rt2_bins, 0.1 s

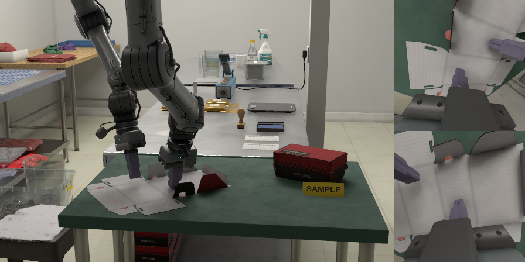R 229 -69 17, 4 32 -95, 99 -11 0, 0. L 156 21 36, -1 -30 -95, -5 -95 30, 0. Base. Camera -600 -1349 551, 56 79 -24, 81 -58 -1

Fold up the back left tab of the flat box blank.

0 128 128 131 128 128 128 241 112 130 127 126 128 126 255 128 128 128
